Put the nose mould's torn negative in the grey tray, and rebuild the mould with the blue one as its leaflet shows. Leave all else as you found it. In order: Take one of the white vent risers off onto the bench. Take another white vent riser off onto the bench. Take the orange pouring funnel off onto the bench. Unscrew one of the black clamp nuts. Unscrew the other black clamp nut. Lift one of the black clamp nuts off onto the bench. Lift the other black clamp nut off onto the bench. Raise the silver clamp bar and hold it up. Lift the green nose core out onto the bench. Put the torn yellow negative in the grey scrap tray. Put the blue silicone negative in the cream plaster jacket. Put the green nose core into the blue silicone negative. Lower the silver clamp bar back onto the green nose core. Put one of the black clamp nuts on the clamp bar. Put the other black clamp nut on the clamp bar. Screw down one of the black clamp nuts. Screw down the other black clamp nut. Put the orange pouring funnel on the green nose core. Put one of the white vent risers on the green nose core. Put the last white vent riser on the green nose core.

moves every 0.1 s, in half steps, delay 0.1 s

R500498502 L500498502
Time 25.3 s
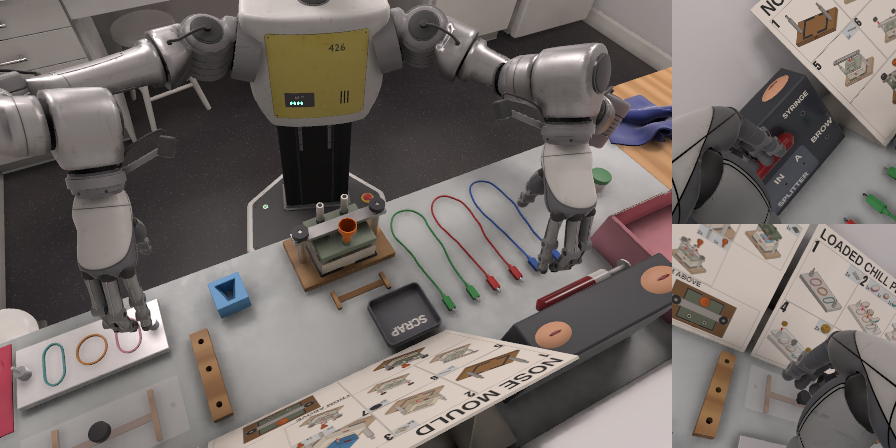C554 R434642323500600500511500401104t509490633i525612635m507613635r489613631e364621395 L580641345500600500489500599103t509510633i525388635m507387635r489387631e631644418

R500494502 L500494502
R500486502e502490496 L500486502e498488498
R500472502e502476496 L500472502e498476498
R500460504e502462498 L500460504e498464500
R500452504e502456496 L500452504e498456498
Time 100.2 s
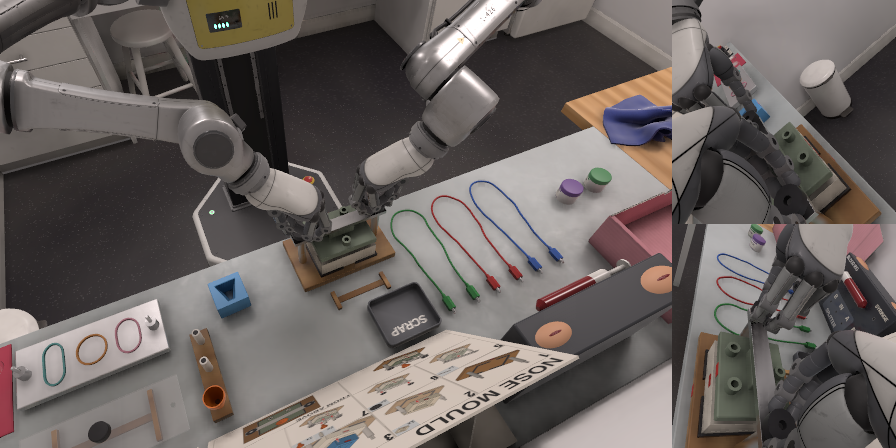C554 R488655355499600500600501494021t515531634i525568635m507569636r489545563e378578360 L522655371501600501593499536021t515469634i526431635m507431635r489455563e587579448

R500496500500434500500t501516496r500501498e526520493 L499496502497432501500t501486496
R500496500502434501500t501515496 L499498504499436502500t501486496r500499499e511494521
R500496500502432501500t501516496r500502499 L497498503500434500500t501486497e527554525
R501496503502422501500t501515496 L497498503498422499500t501486496
R501496503500412500500t501515496 L499498504496408499500t501486496
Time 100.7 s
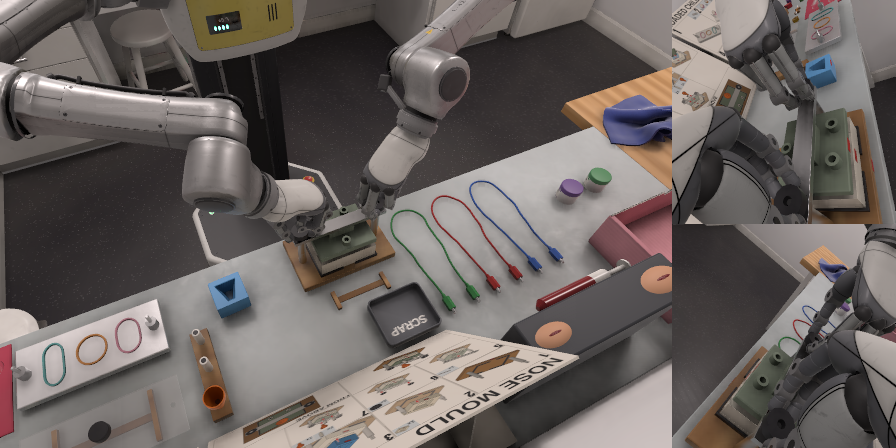C554 R488655355500600499584500554022t515531634i526568636m507569636r489546560e385580359 L522655371500600502554498584021t515469634i526432635m507431635r489454560e590574455

R499496502500404500500t501516496 L497498503496400499500t501486496
R499496502501398503500t501516496e604532495 L497498501498396499500e479542454
R501496503501394503500t501516496 L497498501498394499500
R501496503499394502500t500510498i499495499m500494498e614510508 L497498501499394497500t501491498i499505499m500504499
R499496502499392502500t500503500i500499500m500499500 L497498501501392498500t500498500i500501500m500501500e438518413
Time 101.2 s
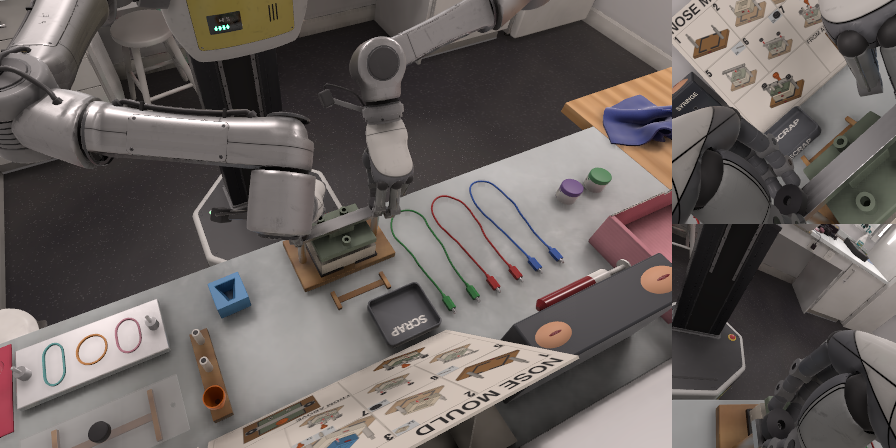C554 R488655355502600500508499600022t515530635i526568636m507568636r489547560e406591357 L522655371499600500464500593021t515469634i526431635m507431635r489454560e587588448

R501496503499404504500t500500499i500501500m500501500 L497496501501404498500t500500499i500499500m500499500
R501498503499444504500t500500499e557494512 L497498501501444496500t500500499e463512455
R499498504t500499499i500500499m500501499 Li500498500m500499500
Ri500501500m500502500 Lt500501500m500499500
Rt499496500i500503500m500504500 L497496501t499503501i500496500m500496500
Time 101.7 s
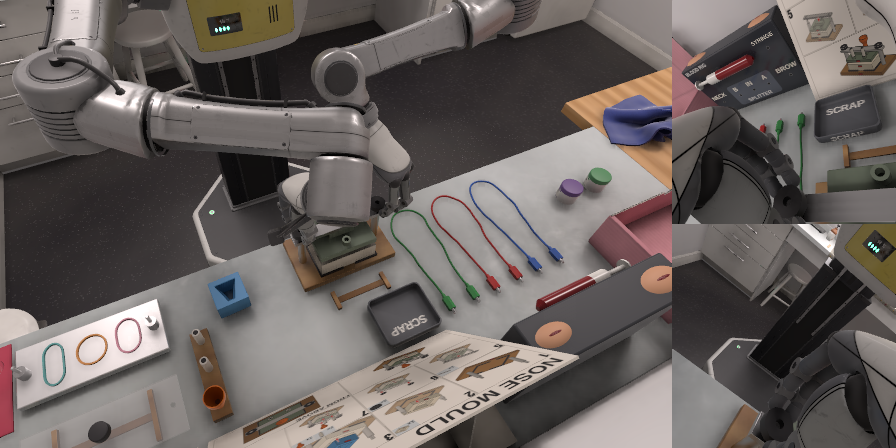C554 R488654355501600501456500590025t515529634i526570636m507570636r489547560e422589359 L522654371499600500421500561025t515471634i526429636m507429635r489454560e576591435

Rt499495500i500506500m500507500r500498504 Lt499505501i500495500m500495500r500501504
Rt499496500m500505499r500497507 Lt499503500i499496500r500501506
R497500501t500499500r500497507 Lt500501500r500501507
Rt500501500i500501500r500499506 Lr500501506
Rr500499504 Lr500501505
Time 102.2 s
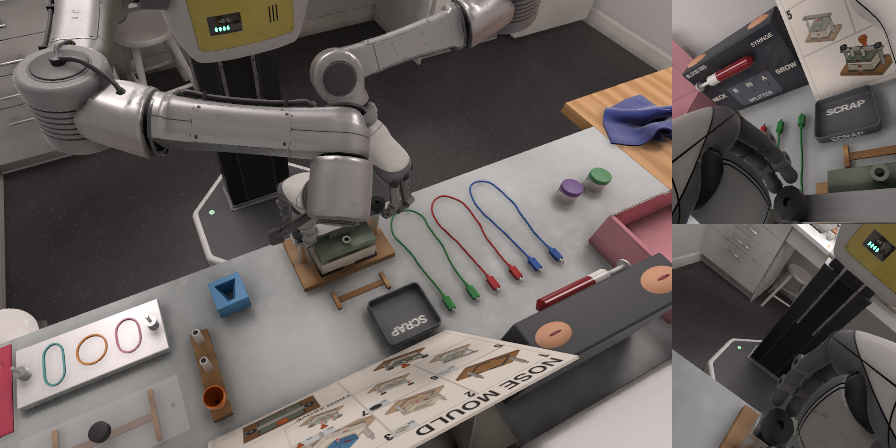C554 R488655355500600501456500590036t514525634i526576636m507576635r489544567e422589359 L522654371500600500421500561034t514475634i526425636m507424635r489455567e576591434

Ri500499500r500500503 Lr500501503
Rm500499500r500500502
hold
R497498501500530500500 L499498502500532500500
R497498501498574499500 L499500502500574500500e548490554
R497498503500602500500 L500498504500600500500
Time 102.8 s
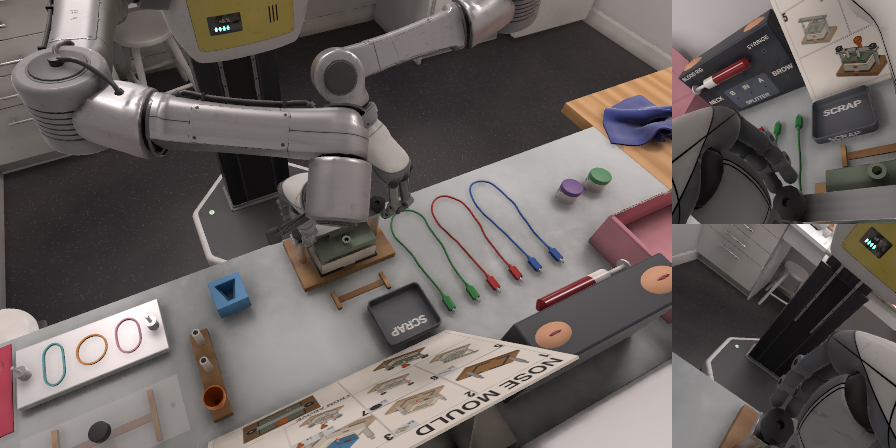C554 R488655355500600500458500591034t514525634i526575636m507576635r489544571e421589359 L522654371500600500423500563034t514474634i526425636m507424635r489456571e578591436

R497498503501610498500e406492489 L499496504499610502500e558480581
R497498501501608498500 L499498504499610502500
R497498501501604498500e404478501 L501496503497606501500
R497498501501598496500 L501498503499602504500
R497496501499594496500e426460509 L501496503501596504500
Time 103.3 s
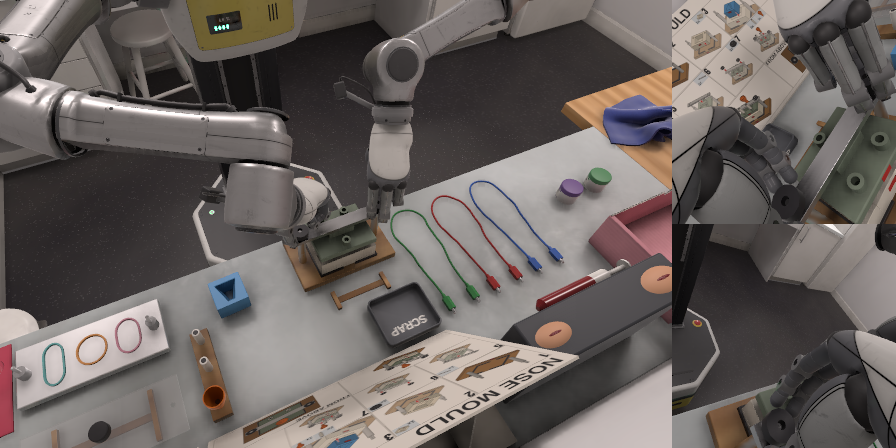C554 R488655355498600499555501584034t514526634i526575636m507575635r489544571e397585357 L522655371502600501513499599034t514474634i525425636m507424635r489456571e590585454

R496498501499584496500 L499496502499586504500e482420491
R497498503499574496500 L501494498497574503500
R497498503499566497500e483442513 L503494497499564502500e481478476
R499498504499564497500 L501496498500562500500e497540480
R500498506501564498500e475508504 L499498504502564501500
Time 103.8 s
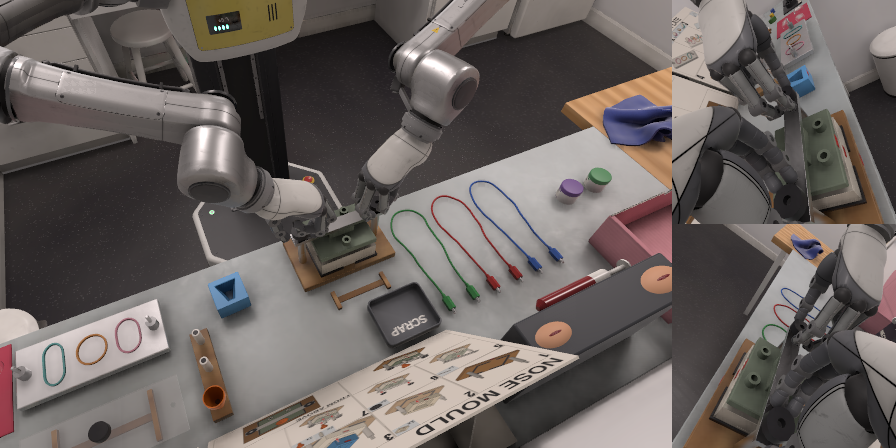C554 R487655355499600500597501525034t514526634i526575636m507575635r489544571e384572360 L522655370501600500577499564034t514474634i525425636m507424635r489456571e588571453

R501498509501570498500e460578494 L499498504502572501500
R497500503499584497500e469598491 L496496501502582501500
R496500499497596497500 L494496500502592501500
R500498500497602497500 L497496503502598501500
R503498503498606499500e561544486 L499498504502604501500
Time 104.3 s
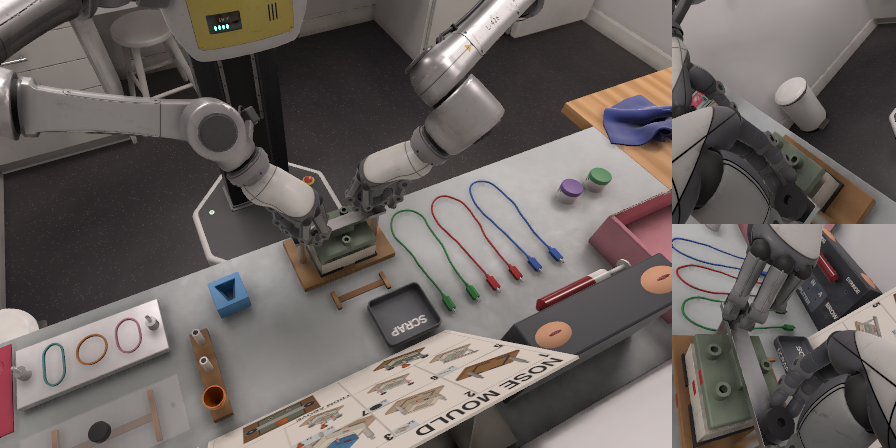C554 R487655355499600501590501456034t514526634i526575636m507575635r489544571e378584360 L522654370501600499600499499034t514474634i525425636m507424635r489456571e584585444

R502498505498606499500 L499498502502608501500
R502498505497608501500t500503500i500496500m500497500e600516488 L497498501501610498500t501496500i500504500m500504500e419512419
R501498503497610501500t501504500i500494500m500495500 L497498503501610496500t501494500i500506500m500505500
R500496504497586503500t501504500i500494500 L499496504501584496500i500506500m500505500
Rt501504500i500494500m500495500 L499498502501540496500t500500499i500506500m500505500
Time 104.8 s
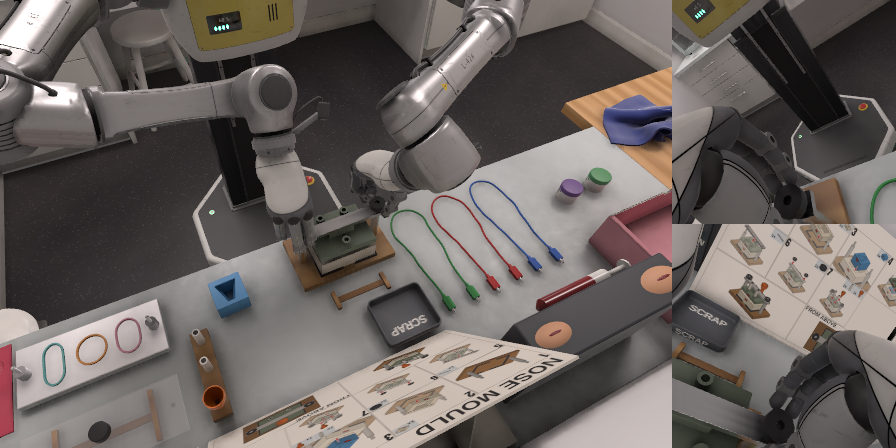C554 R488655355501600501513501401029t515527634i526572636m507573635r489544571e398592357 L522654371499600499555500416028t515472634i526428636m507427636r489456571e567590426

Rt500499500i500499500m500495500 L499498502501508496500t500501500i500506500m500505500
R499498502499498502500m500495500 L499498504501496498500t500501500i500501500m500505500
R499498502500472500500t500505499i499495499m500498499e477492500 L499498502500472500500t500496500i499503499m500501499e509498505
R499498502500430500500t501511498i499492498m500496498r500500497 L502500501500432500500t501490498i499505498m500503498r500500498
R499498504500402500500t501515496i498491497m500495497e409482505 L501498503500402500500t501485496i499508497m500506497r500500497e559496547
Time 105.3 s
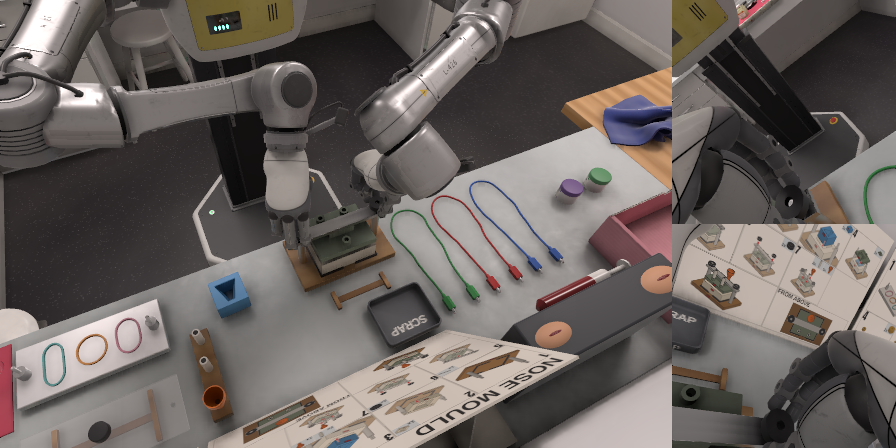C554 R488655355500600500503500400024t515528634i526569636m507568636r489544571e402592357 L522654371499600500547500411024t515472634i526431636m507432636r489456571e565591424

R499498504500392500500t501514496m500494497r500500497 L501498503500392500500t501486496i499509497r500500497
R499496504501392498500t501513497r500500497 L501498503500394500500t501486496i499509497m499507497r500500497e565486566
R497496503501394496500t501512497i499492498r500500497 L501496503497396501500t501486497r500500497
R497498503501400496500t500512497r500500497 L501496504497400503500t501486497r500500497
R497498503501404498500t500512497r500501497 L502496505497406503500t501486496m500506498r500500497e543466563
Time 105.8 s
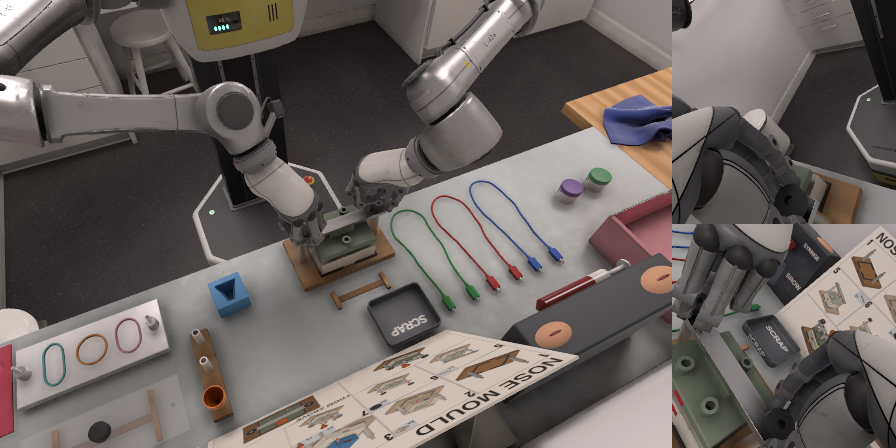C554 R488655355499600500582501443022t515531634i526569635m507569635r489544566e380586359 L522655370502600501599499484021t515470634i526432635m506433635r489456566e581587440

R499498504503412499500t500512497r500501497 L500498504499414502500t501485496r500499497
R497496501503422499500t500511497r500501497 L500496504497422501500t501486496i498509498r500499497
R498496499501430498500t500511497r500501497e529484496 L500496504497428501500t501486496e507448528
R499498502500432500500t500511497i498491497e523534489 L500498504497430501500t501486497r500499498e505466521
R497498501500430500500t500511497r500501499 L496498505499430502500t500487497e517518523
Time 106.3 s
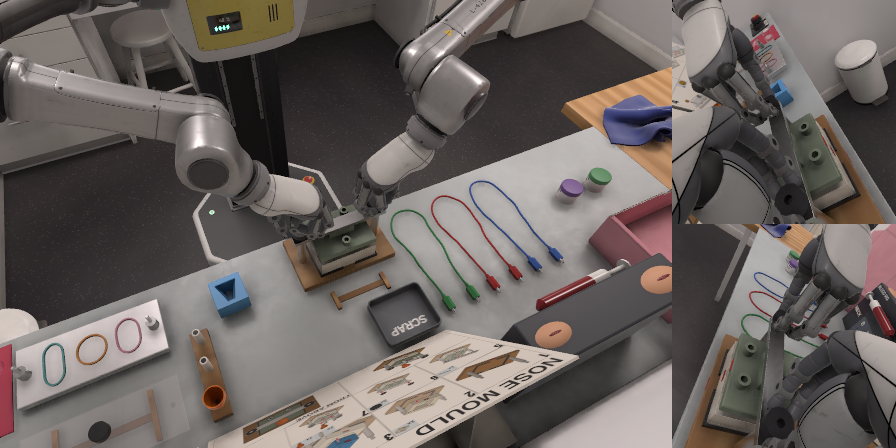C554 R488655355500600499599500517021t515531634i526569636m507569635r489545562e381574360 L522655370501600501582499557021t515469634i526431636m507432635r489455562e588574453

R499496502502424501500t500511497r500501499 L496498505499424502500t500487497r500499499
R499496504502416501500t500511497 L498500506498414499500t500486496r499499499
R499496504502406501500t500511497 L496498505496404499500t500486496
R497496503502400501500t500511497e599538492 L497498503497398501500t500486496i498510497
R499496504501396503500t500511497 L497498503497394501500t500486496
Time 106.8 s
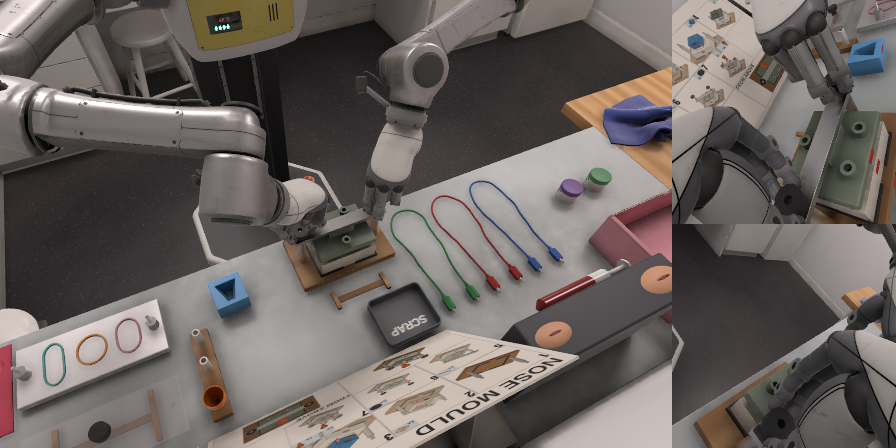C554 R488655355501600499562500579021t515531634i526569635m507569635r489546560e393587357 L522654371500600501522499598021t515469634i526432636m506432635r489454560e591584456

R499496502499394502500t500510497i499492498m500494498e613514505 L495498502499392497500t500487496i498509497m500505498e452528423
R497496501499392502500t500505499i499497499m500497499 L495498502501390498500t500494499i499504499m500502499
R497496501499392502500t500501500i500501500m500501500e605502515 L496496501501392498500t500500501i500499500m500499500e432514411
R497496501499426504500t500499500e576488513 L496496501501426496500t500501500
R497496503499472504500i500501500m500501500e535482509 L495498502500472496500i500499500m500499500
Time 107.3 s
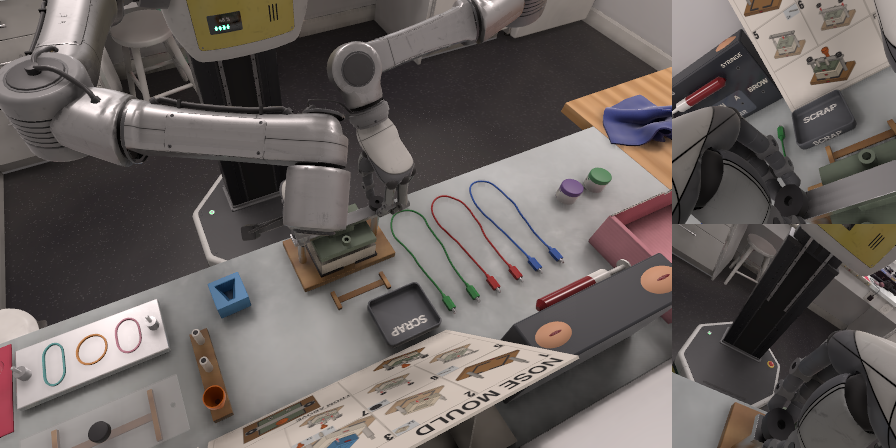C554 R488655355502600501470500595023t515530634i526569636m507570635r489546560e418591359 L522654371498600500431499573023t515471635i526432636m507432635r488454560e580592438

R499498504499530502500t500499500m500501500 L497498501499528497500t500500499i500499500m500499500
R499498504499576502500t500499500i500502500m500502500 L497498501501576498500t500501500i500498500m500498500
R497498501499600502500t499497500i500504500m500504500 L497498501501602498500t499505500i500494500m500494500r500501502e559486573
R497498501500608500500 L499498504500610500500t499504500i500493500r500501505
R497498501501608498500i500503500r500499501e401486496 L501496504499608502500t500502500i500495500r501502508e549478575
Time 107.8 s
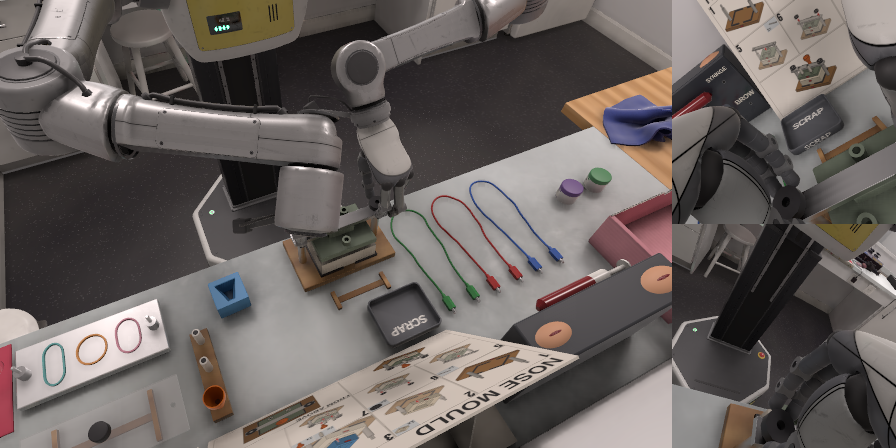C554 R488655355499600500502500600028t515528634i526572636m507573635r489546560e411588358 L522655370501600501458499591029t515473634i526428636m507428635r488454560e584590444

R497496501501604498500i500502500m500501500r500498505 L501498503499604504500t500499500i500499500r501502507
R496496501501598498500m500501500r500499507 L501496503499600504500r501501505
R497498501499592496500r500500507e428458510 L499496502499596504500i500501499r500501503e500438513
R497498501499584496500r500499506 L500496500499586504500r500500502
R497498503499576497500 L503494499497576501500r500500502
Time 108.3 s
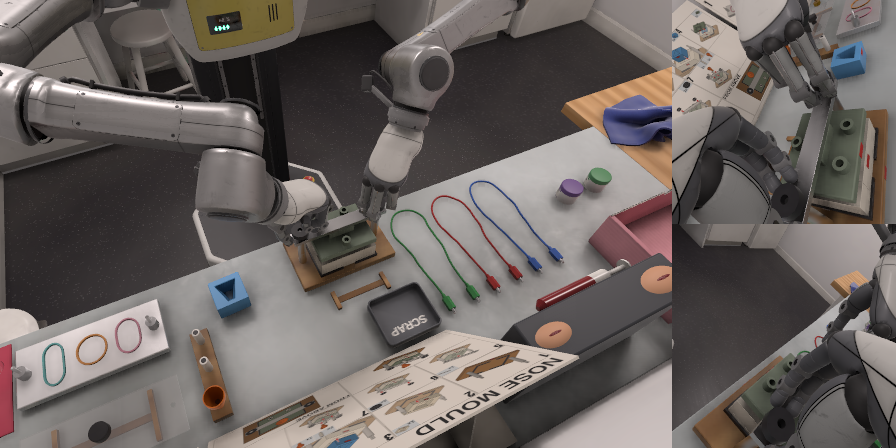C554 R488655355499600500581501559033t515526634i526575636m507575635r489545567e389580358 L522655371501600501549498587034t514475634i526424636m506424635r490456570e591580456

R497498503499570497500r500499503 L501496498497568501500e486498476
R499496504499566497500 L500496500499564502500
R502498507501562498500e474518501 L499498504502564501500
R501500509501568498500e462574493 L497496501502570501500
R497502503499582497500 L494496500502578501500
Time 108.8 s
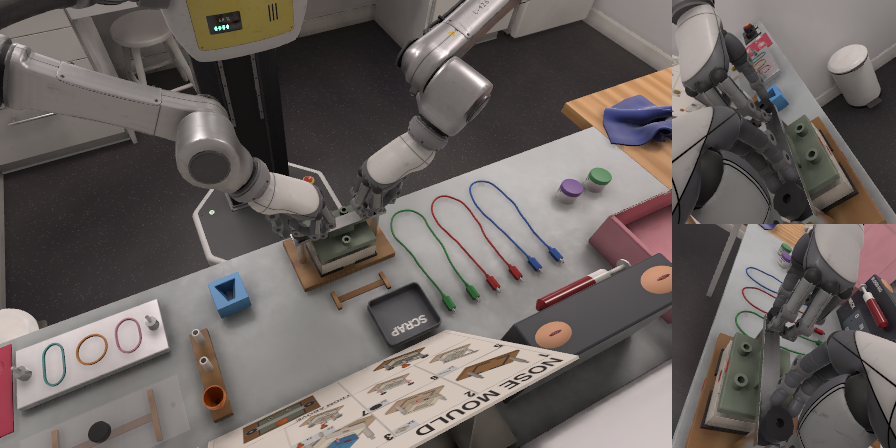C554 R488654355498600500600502500034t515526634i526575636m507576635r489544571e382570361 L523655371501600499591500541034t514475634i526425635m507424635r489456571e588578452

R497498501497592497500 L496496500502588501500
R501496503497600497500 L497498503502596501500
R503498503499604497500e559538485 L499500504503602499500e430532417
R502498501498608499500 L499498504503606499500
R501498503497608501500t500503500i500496500m500497500e602516488 L497496501501608498500t501496500i500502500m500503500e419508419
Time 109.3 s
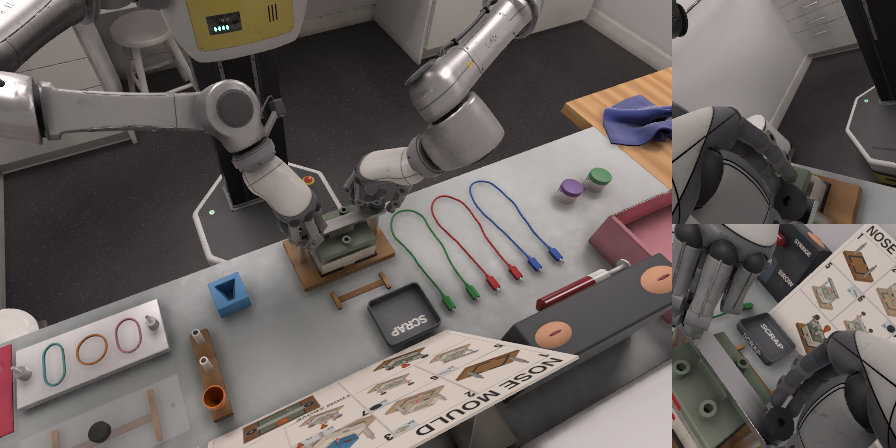C554 R487655355500600501566501425034t515526634i526575636m507576635r489544571e383586358 L522655371499600499592500462034t514475634i526425635m507424635r489456571e578590436

R500498504497610501500t501504500i500494500m500495500 L497498501501610498500t501494500i500504500m500505500
R500496504497586503500m500495500 L497498501501586496500
R500496504497542503500t501504500i500494500m500495500 L497498503503544497500t501495500i500504500m500505500
Rt500499500i500494500m500495500 Lt501495500i500504500m500505500
R501498503499502502500i499499500m500495500 Lt500500499i500499500m500502500
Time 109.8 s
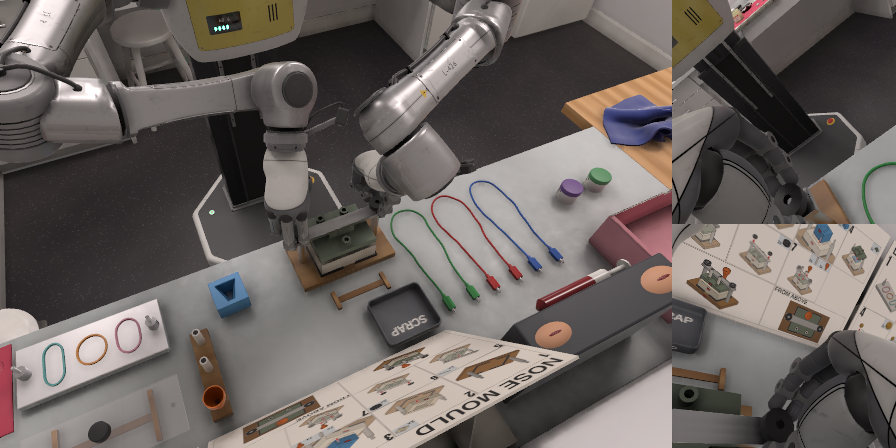C554 R488655355501600501495501400025t515529634i526570636m507571635r489544571e404590357 L522654370499600499540500408025t515470634i526428635m506429635r489456571e563591423

R501498503i499500499m500495500 Lt501494499i499501500m500502499r500500499
Rt500505499i499495498m500498499 Lt501488497i499504499m500504498r500500497
Rt501510498i499492498m500496498r500500498 Lt502484495i499507498m500506497
Rt501515497i499490498m500494497r500500497 L501498504t501485495r500500497
Rt501515497r500500497 L502496507t501485495i499507498m500507497r500500497
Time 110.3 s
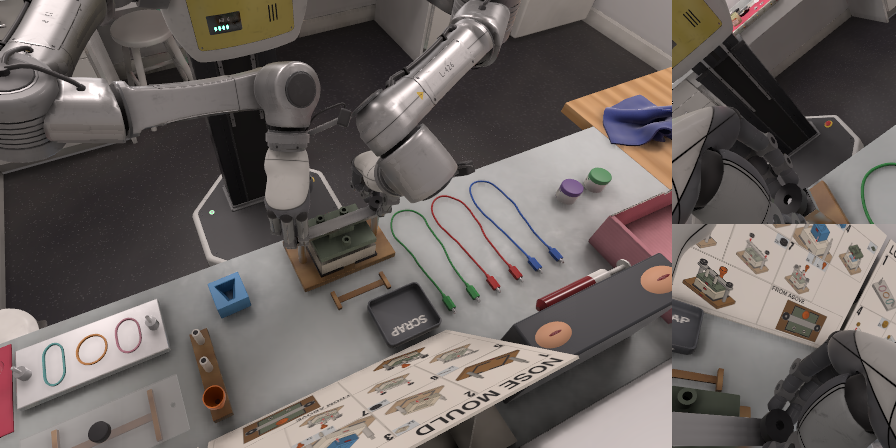C554 R488654355500600500494500400022t515529634i526568635m507567636r489544571e404590357 L522654370500600500538501408022t515468634i526429635m507431635r490456569e563591423

Rt501514497m500494497r500500497 L502496507t501485496r500500497
Rt501511497r500500497 Lt501484496m500506498r500500497
Rt500509498i499493498m500496498r500500497 Lt501484496r500500497
Rt500509498r500500497 Lt501484496r500499497
R501498504500492500500t501511497i498492497r500501497 L501496504498492499500t501484496r500499497
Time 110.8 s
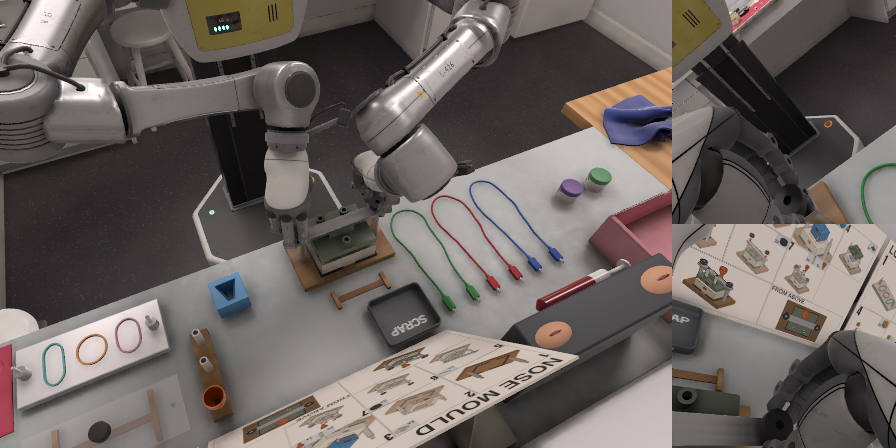C554 R487654355500600500494500400021t515530634i526568636m507567635r489544566e404590357 L522654371500600500538500408021t515469634i526430635m507432635r490456565e563591423

R501498503500456500500t501509498i498493498r500501497e458490498 L502496505498456499500t501484496e524498515
R501498503500416500500t501509498r500501497 L502496505500416500500t501484496r500499498
R501498504500394500500t501511497i499492498r500501498e400488506 L502496505500394500500t501484496e567496555
R501498504501390498500t501512497i499491497m499495498 L502496505499390502500t501484496r499499499
R499498504501392498500t501514496i499490497m499494498r500502499e416480514 L502496505499394504500t501484495r499499499e569482574
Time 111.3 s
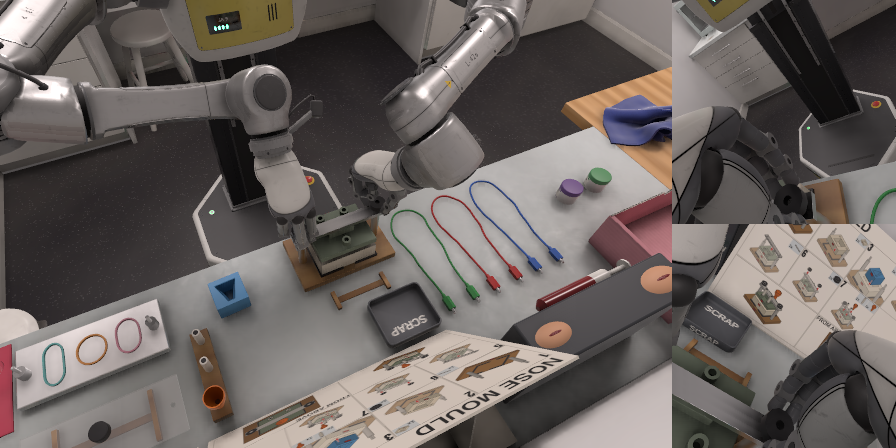C554 R488655355499600500543501410021t515530634i526568636m507567635r489545561e391587357 L522654371501600500578499438021t515469634i526430635m507432635r489455561e572590430

R498498506501396498500t501513497 L502496505499396504500t501484495
R498498506501400498500t501513497 L502496507499402502500t501484495
R498500506503406497500t501513497e499434508 L500496506499408502500t501485496e537464561
R499500504503418497500t501513497 L500496506497420501500t501485496
R497498501501432498500t501513497 L500496506497432501500t501485496
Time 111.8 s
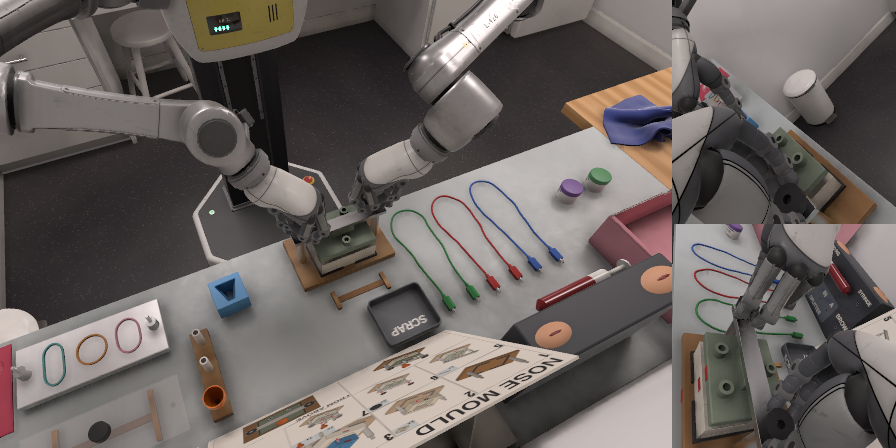C554 R488655355499600499598501482021t515531634i526568636m506567635r489547560e379576360 L522654371501600501597498524021t516468634i526429635m507431635r489454560e587582448

R497498501500438500500t501513497e529496496 L500498504497436501500t501485496e509462527
R499498502500436500500t500513497i498489497e517554487 L498498506497434501500t501486496m500507497e511484523
R497498503502430501500t500513497m500495498 L496498505499430502500t500487496i499508498m500508497e517528523
R497498503501422503500t500513497 L496498505499420502500t500487496
R499498504501412503500t500512497 L498498506497410501500t500486496
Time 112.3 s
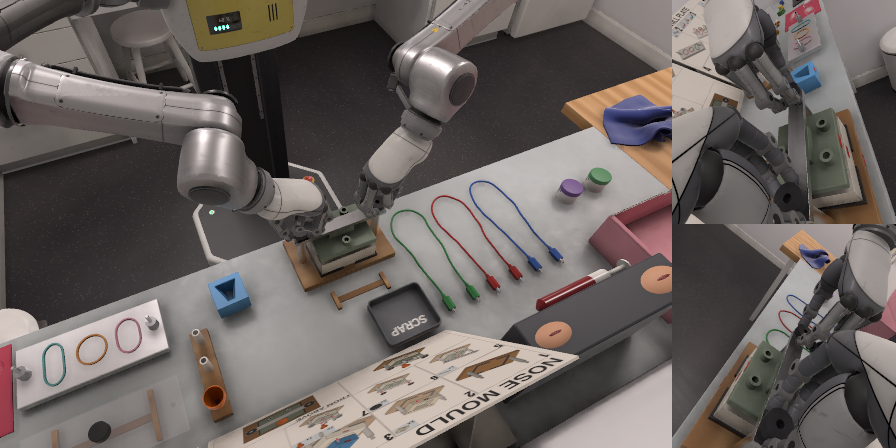C554 R488654355501600499590500543021t515531634i526568636m506567635r489547560e384577359 L523654371501600501565499576021t516467634i526429635m507431635r489454560e591577456

R499498504501404503500t500512497 L496498505497400501500t500486496
R497498503501400503500t500513497e601540492 L497496503498396499500t500487496
R497498503501396503500t500513496 L497496501498392499500t500487496
R497498501499392502500t500511497i498491497m500496498e613520505 L496496501498392499500t500489497i498506499m500506498e452524421
R497500501499390502500t500504499i499497499m500499499 L496496501499390497500t500496499i499502500m500502500
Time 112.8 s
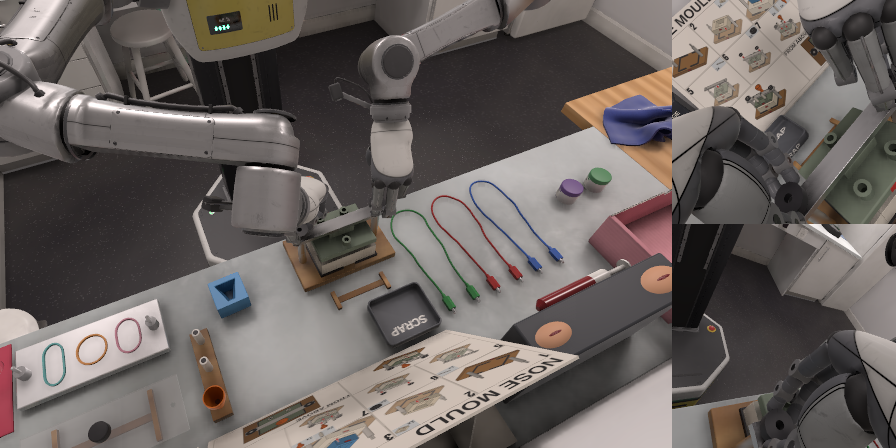C554 R488654355501600500525500597021t515530634i526567636m506567635r489547560e404589357 L522654371499600501480499598021t516467634i527429635m507431635r489454560e589591450

R497498501499396504500t500501500i500501500m500501500e601506516 L497496501501394496500t500499500i500499500m500499500e432512413
R497498501499434504500t500499500 L497496501501434496500t500499500m500498500
R498498499497484503500i500501500m500501500 L497496501501484496500t500500499i501498500m500498500
R497498501497540503500t500499500i500501500m500501500 L498496499501540498500t500500499i500498500m500498500
R497498501499584502500t500498500i500503500m500503500e445502488 L498498499500582500500t500502499i500497500m500497500e548488556
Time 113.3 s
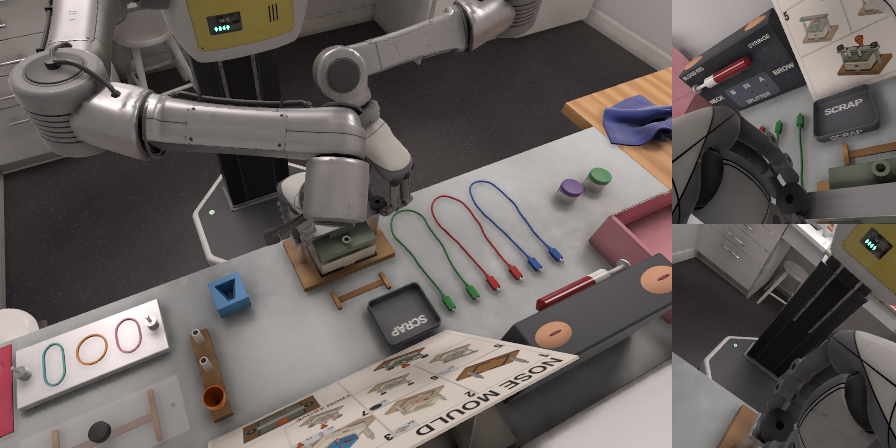C554 R488654355501600501459500591024t515528634i526569636m506568635r489547560e421590359 L522654371500600500424500564024t515469635i526428635m507430635r489454560e578594436

R497498501500604500500t499495500i500507500m500507500r500499503 L499498502498604499500t499505500i500496500m500495500r500501503
R497498501500608500500i500506499r500499505e407486492 L499496504497608501500t499505500i500497500r501502506
R497498501500606500500t500498500r500499506 L501498504499606502500i499499500r501502508e542474571
R497496501501602498500t500501500i499501500r500499506 L501498503499604502500t500501500r500502507
R496498501501596496500r500498505 L501496503499600504500r500501505
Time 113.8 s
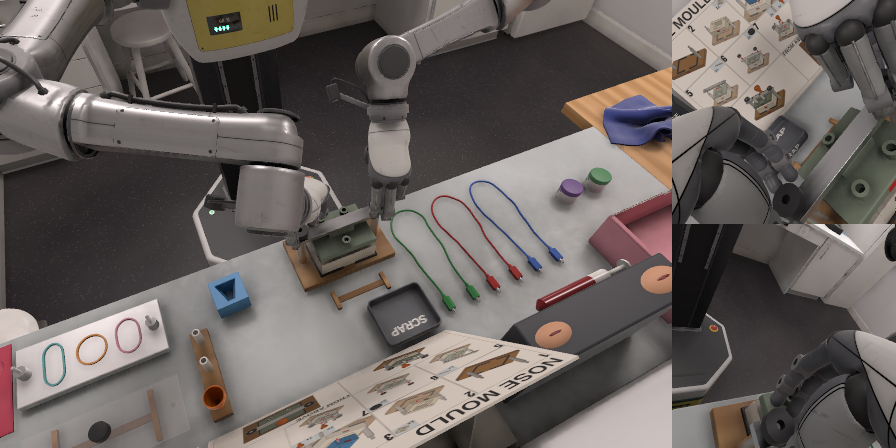C554 R488654355499600499544501590036t514524634i526576635m506575635r489546565e400586357 L522654371501600501500499600034t514475634i526424635m507425635r489456566e590589453

R496500501501592496500r500498504 L499498502499594504500
R497498501499584497500e448452513 L501494498499584504500r500500502
R497498501499576497500 L503494499499576502500e480458478
R497498501499572497500r500500501 L501494498499570502500e487508476
R498496506499570497500e474486507 L497496501501568503500
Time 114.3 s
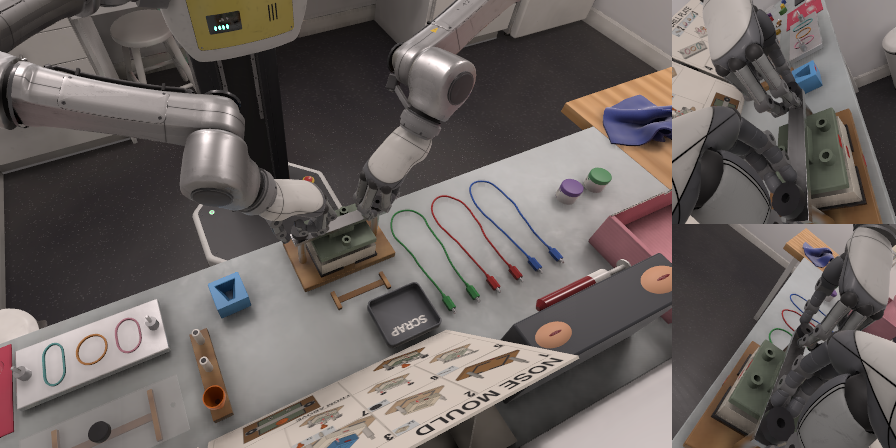C554 R488655355499600500595501531034t514525634i525576636m506576635r489544571e384574360 L523654371501600500574499568034t514475634i525424635m507424635r489457571e590576455

R499498508501570498500e468538499 L497498503502570501500
R498500506501578498500e472568494 L496496501502576501500
R499500502499586497500 L496498500502584501500
R502498501497596497500 L497498501502594501500
R503498503496602499500e543546486 L499498504502600501500
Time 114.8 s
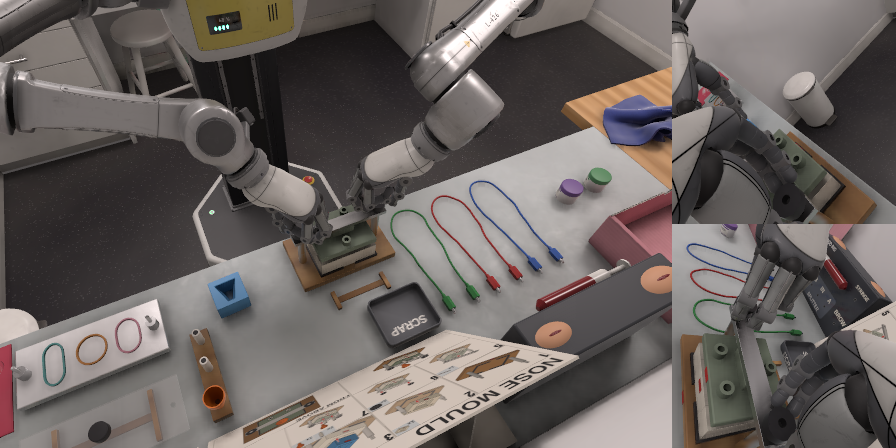C554 R487654355499600501593502463034t514525634i525576636m506576635r489544571e378581360 L522654371501600499600500506034t514475634i525424635m507424635r489457571e586586446

R503498503498608499500 L497498503502606501500e427524414
R501496503498608499500t500502500i500496500m500498500 L497498503503608499500t500499500i500501500m500502500e418504415
R501496503497608501500t501506500i500493500m500495500 L497496501501608498500t501496500i500505500m500505500e418494423
R501498503497602503500 L497498503501602498500
R500498504497564503500t501505500i500493499m500495500 L497496501501564496500t501496500i500505500m500505500
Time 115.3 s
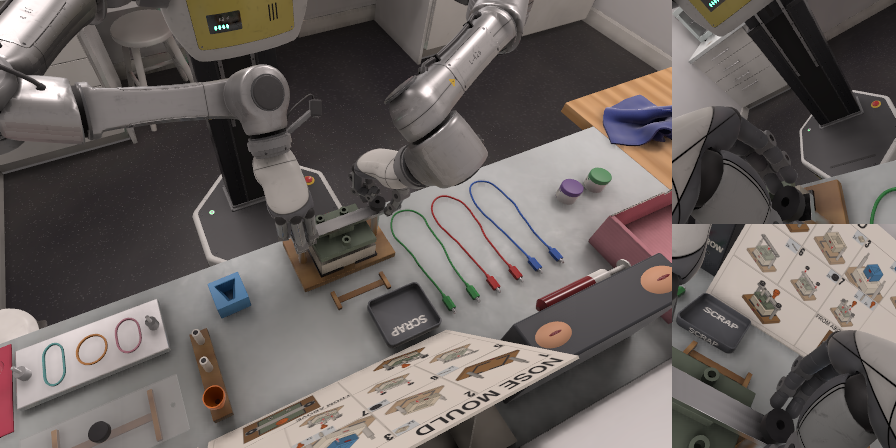C554 R488654355501600502523501403030t515527634i525573636m506574635r489544571e395589357 L522654371499600499563500422031t515473634i525425635m507426635r489457571e569590428

Rt500500499i500498499m500495500 L497496501501520496500t500497500i500505500m500505500
R499496502497500501500m500495500 Lt500502500i500505500m500502500
R499496502499494502500m500495500 L499498504501490498500i500505500m500500499
R501498503499484502500t500505499i500497499m500499499 L499498502500456500500t500499500i500501500m500501500e520500516
R501498503500472500500t501511498i499494499m500497498r500500497 L499498502500420500500t501493499i499502499m500504499r500500499
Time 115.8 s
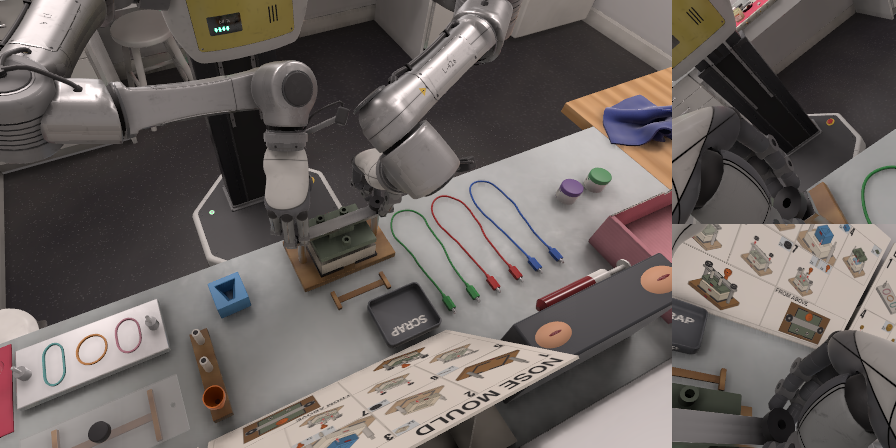C554 R488654355500600500496500400024t515529634i526570635m506568636r489544571e403591357 L522654371500600500540500408024t515472634i526432636m507431636r489457571e564590424

R500498504500466500500t501514497i499493498m500496497 L501498503499402502500t501488498i499504498m499507498r500500497e560496552
R499498504498466499500t501513498r500500497 L501498503499400502500t501485497i499507498m499509497
R499498502499468497500t501513497i499492498m500494498r500500497 L501498503499402502500t501486496r500500497e561488565
R499498502501468498500t501513497m500494498r500500497 L501498503499404502500t501486496i499507498r500500497
R499498502500468500500t501513496r500500497 L501498503499408502500t501487496r500500497e549474565
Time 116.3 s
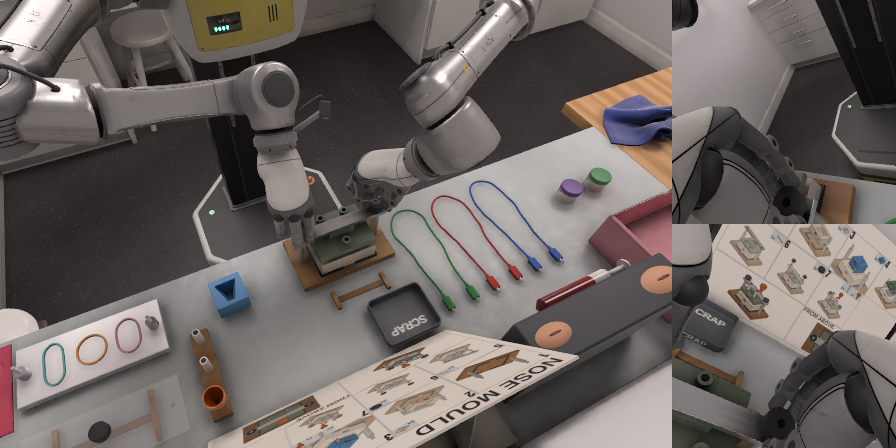C554 R488654355500600499525500403021t515531634i526569635m506568635r489544568e396590357 L522654371501600500595499469021t515469634i526433635m506431636r489457568e579588437

R499498502500466500500t501513497r500501497 L501498503497412501500t501487497r500500497
R499498502501466498500t501513497r500501497 L501498503497416501500t500487497m500509497r500499497e528454551
R499498502501468498500t501513497r500501497 L503498503497420501500t500487497r500499497
R499498502500470500500t501513497r500501497 L503498503497424501500t500487497r500499497
R499498502500470500500t501513496e477490504 L502498505497428501500t500488497e508472524
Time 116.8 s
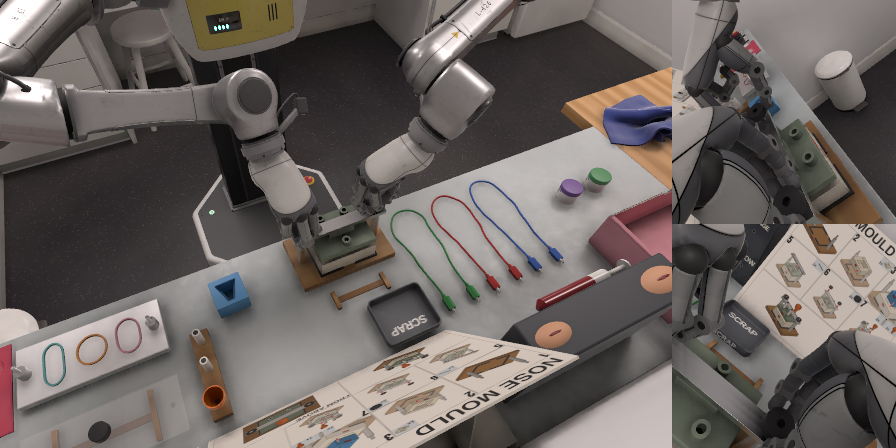C554 R488654355500600500551500414021t515531634i526569636m506568635r489545563e387589358 L522654371501600501592499540021t515469634i526433635m507431636r489456564e588576451

R499498502501470498500t500513496r500501498 L501500504497426501500t500488497r500499498e520528527
R501498503501468498500t500513496i499491497 L501500504497422501500t500488497
R501498503500468500500t500513497 L501500504497414501500t500488497r500498499
R499498502500470500500t500513497 L501498504498412499500t500488497
R499494502501480498500t500513497i498492498 L501494504496438499500t500488497
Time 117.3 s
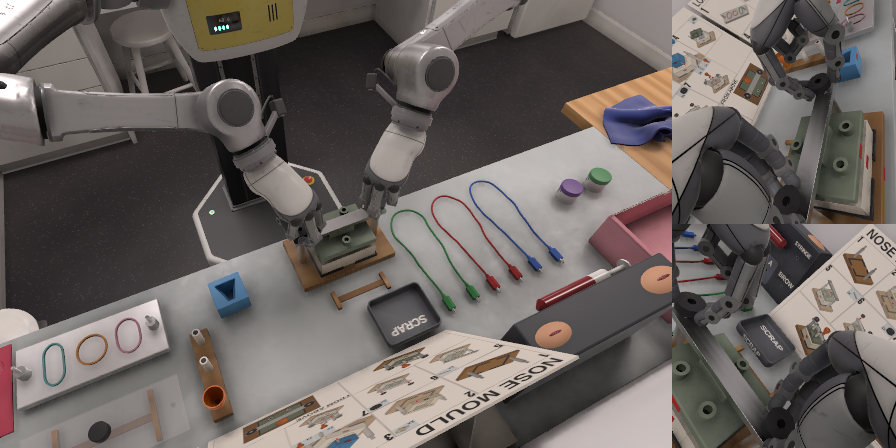C554 R488654355500600500575500434021t515531634i526569635m506567635r489546560e381586359 L522654371500600501537499593021t515469634i526432635m507430636r489454561e592582457

R499490504501492498500t501514496 L501490504498474499500t500488497
R500490504500498500500t501514496 L500492504t500488497
Rt501514496 Lt500488497m500510496
Rt500513497 Lt499488497
Rt500513497 Lt499488497
